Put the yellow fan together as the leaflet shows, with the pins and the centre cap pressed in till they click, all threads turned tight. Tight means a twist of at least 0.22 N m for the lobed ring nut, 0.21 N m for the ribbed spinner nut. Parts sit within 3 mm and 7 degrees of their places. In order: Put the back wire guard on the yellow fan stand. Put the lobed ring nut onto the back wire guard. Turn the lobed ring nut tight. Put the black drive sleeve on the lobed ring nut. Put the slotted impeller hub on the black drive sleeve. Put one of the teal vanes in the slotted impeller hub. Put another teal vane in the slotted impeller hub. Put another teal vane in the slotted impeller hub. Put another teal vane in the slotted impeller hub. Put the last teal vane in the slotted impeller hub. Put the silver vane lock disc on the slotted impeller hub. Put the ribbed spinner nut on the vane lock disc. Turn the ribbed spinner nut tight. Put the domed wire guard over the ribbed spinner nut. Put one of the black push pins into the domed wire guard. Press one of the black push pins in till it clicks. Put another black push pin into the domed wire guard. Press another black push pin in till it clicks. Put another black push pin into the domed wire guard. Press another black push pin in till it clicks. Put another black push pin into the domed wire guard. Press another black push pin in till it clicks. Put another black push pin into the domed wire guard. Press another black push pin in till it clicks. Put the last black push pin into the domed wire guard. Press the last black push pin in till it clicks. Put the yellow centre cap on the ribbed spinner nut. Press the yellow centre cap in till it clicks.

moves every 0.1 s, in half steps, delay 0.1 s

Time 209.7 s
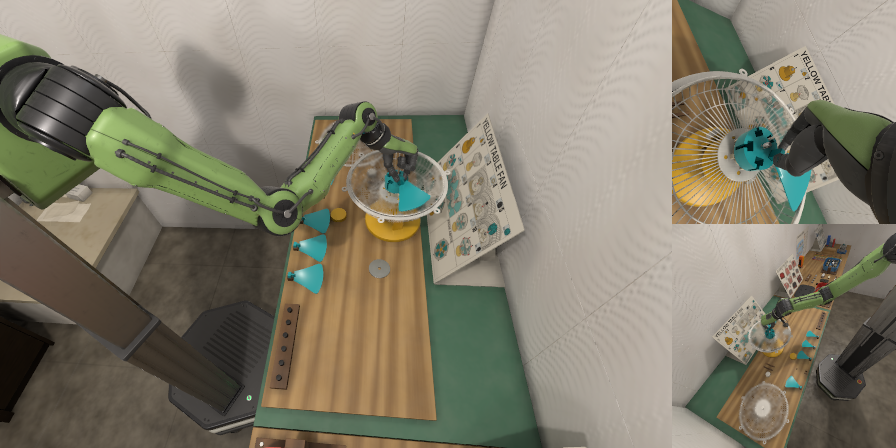C552 R533668418511596473592500539001t517536624i516559626m507545562r490544556e461632362

R499504502500500500500
R499502502
hold
hold
R500504500
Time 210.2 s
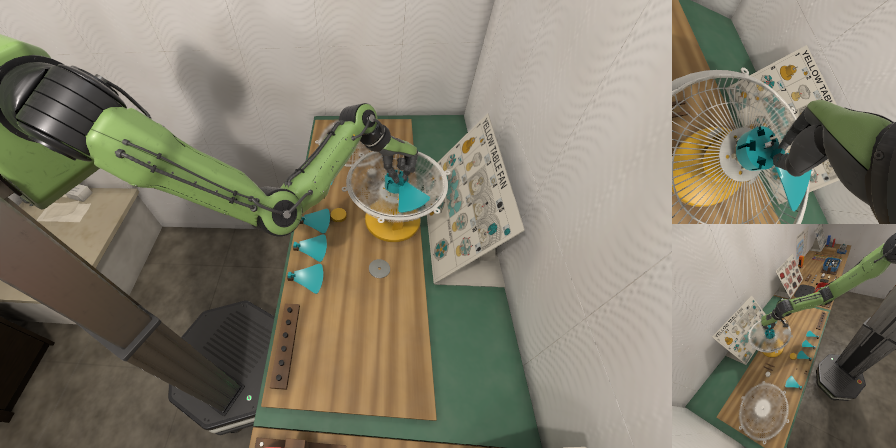C552 R532669418511596474592501539001t517536624i516559626m507545562r490544556e461632362

R498508499500500500500
R498508499
R500508500
hold
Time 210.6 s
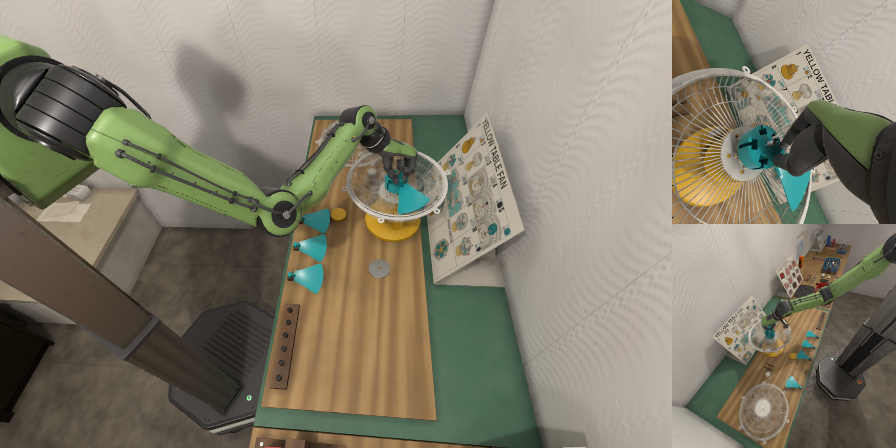C552 R532670417511596474592501539001t517536624i516559626m507545562r490544556e460632362

R500502500500500500500
hold
hold
Rt500513496i502485495
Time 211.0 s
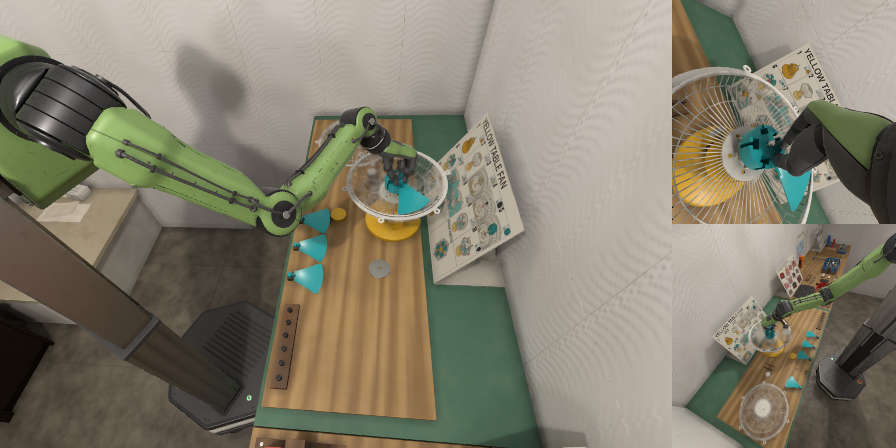C552 R532671418510596474592501539001t517536624i516559626m507545562r490544556e460633362

Rt499500500i500499500
Rt500498500i500501500
Rt500498500i500503500
Rt500497499i500503499
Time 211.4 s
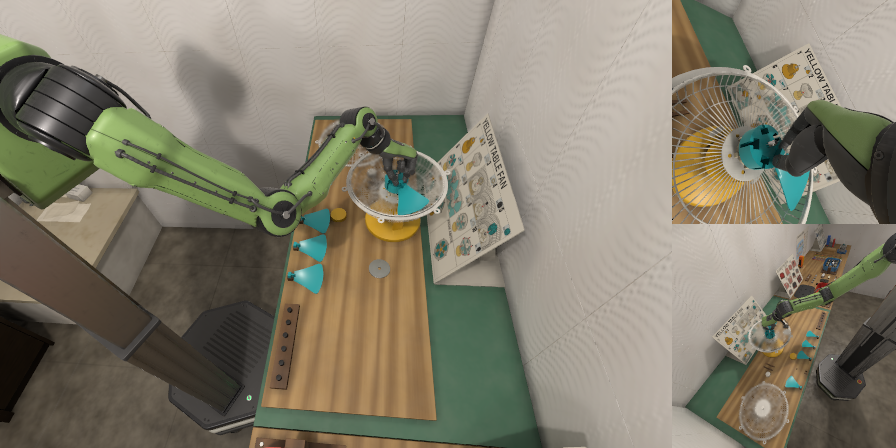C552 R532671418510596474592501539004t517534624i516561626m507545562r490544556e460633362

Rt500493500i500507499m500500502r500499502
Rt499493500i499506499m500497504r500499505
R499498502i499504500m500497508r500499505
Rt499497501m500498508r500499505
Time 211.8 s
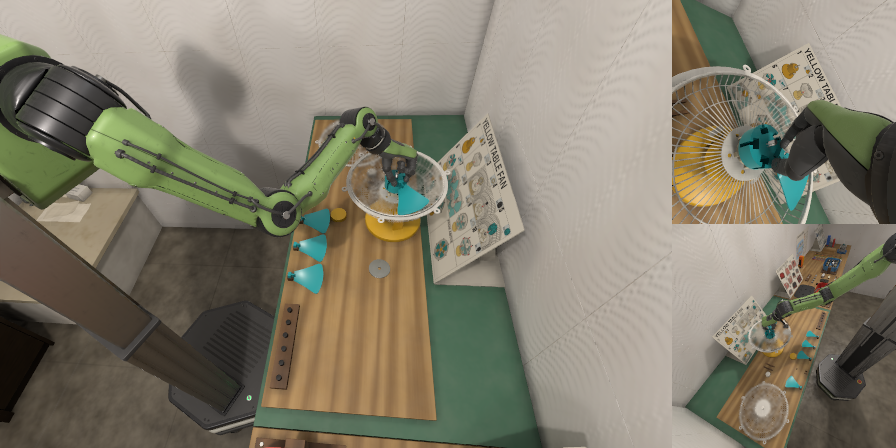C552 R532671417510596474592501539012t517529624i516567625m507545564r490543558e460633362

Rm500500506r500499505
R500492500t499499500m500501504r500498504
R497480500501502498500t499500500r500499503
R496476499503510500500r500499502
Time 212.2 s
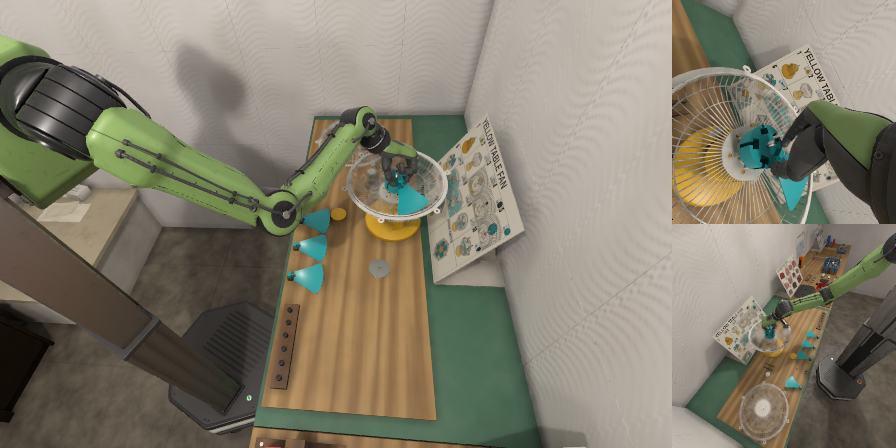C552 R532670418510596474592501539015t516526625i515568625m507543572r490541564e460632362

R493484499507518504500
R491490498509526508500
R490496499511530509500
R490498499511530509500
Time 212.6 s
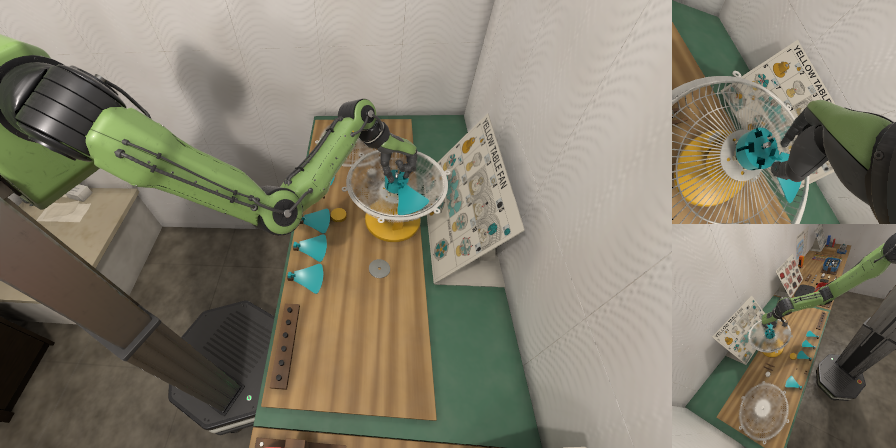C552 R531667418507597477595501531015t515526624i515568625m507543573r490540566e461632362

R490498499509530508500m499500501
R490500499509528508500
R491502498508524506500
R494508498505518504500
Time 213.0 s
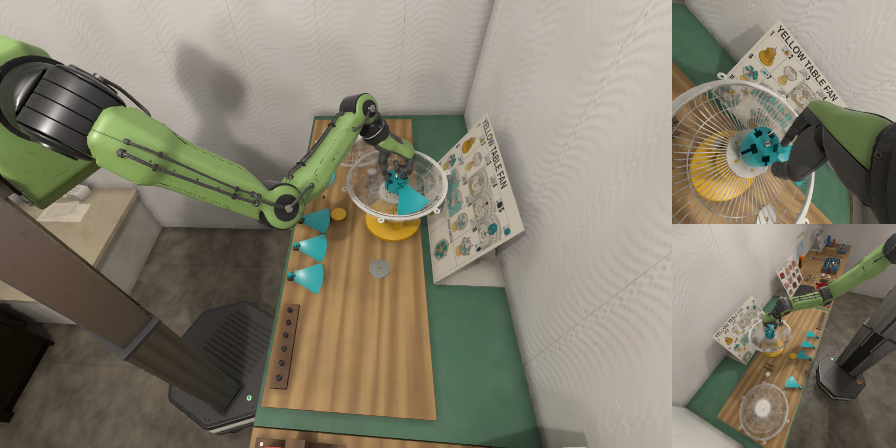C552 R529666418496599484599506509015t515526624i515568625m506543574r490540566e462631365

R497516497503508503500
R500520497
R500518497499502502500
R494512498
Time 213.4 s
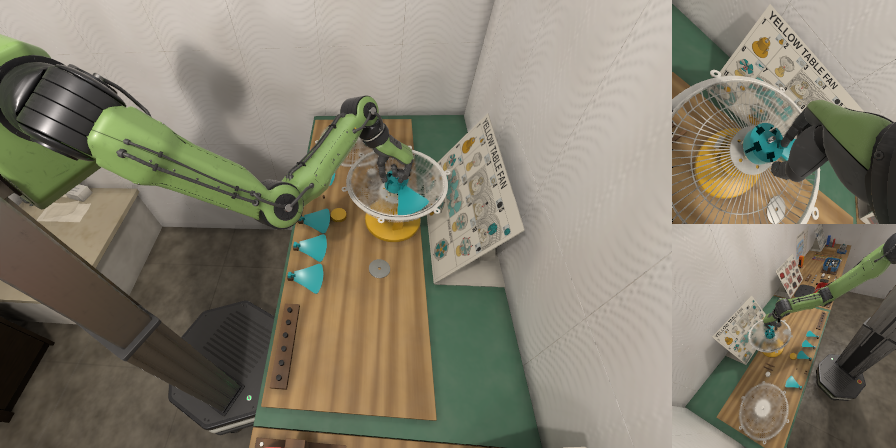C552 R527669417492599488600508499015t515526624i515568625m506543574r490540566e461631365

R486506498497500503500
R480506499496500505500
R479506503498500506500
R479506506498498506500
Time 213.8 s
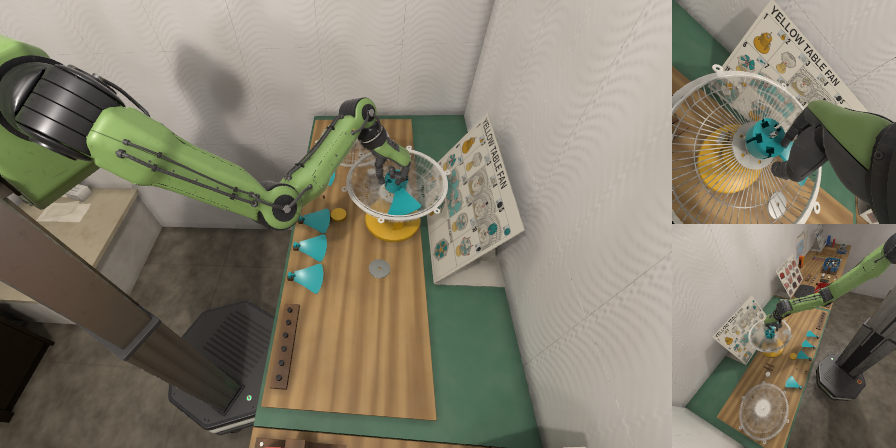C552 R526670417490599487600510498015t515526624i515568625m506543574r490540566e461632365

R480506512
R482498511499498504500
R488484508500500503500
R495470506500500500500
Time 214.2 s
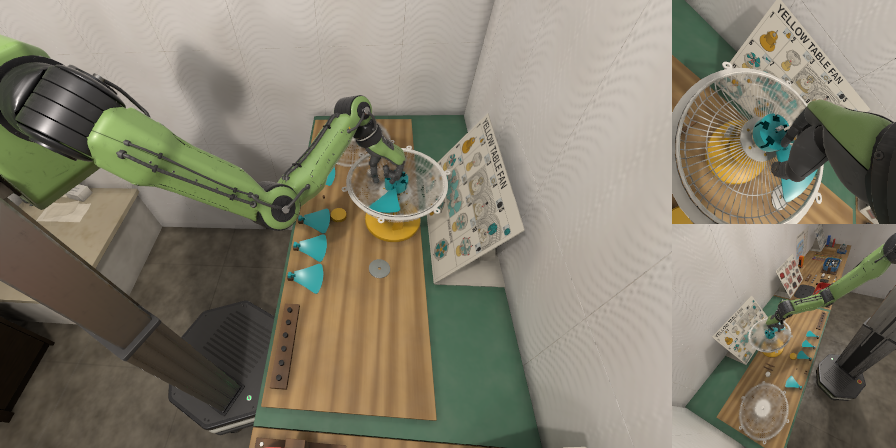C552 R522670418488598486599512499015t515526624i515568625m506543574r490540566e459633366

R499464504500500497500
R499472502
hold
R500496500
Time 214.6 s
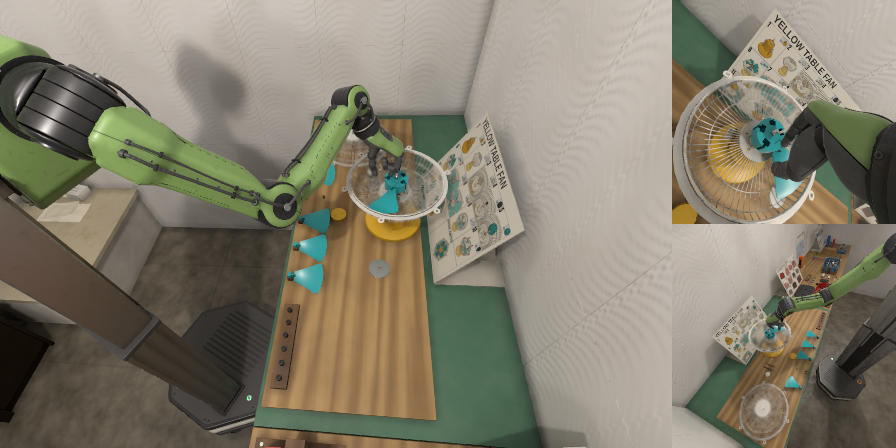C552 R521664419488598486599512499015t515526624i515568625m506543574r490540566e460632367

hold
hold
R493502502498494499500
R486502504500486497500
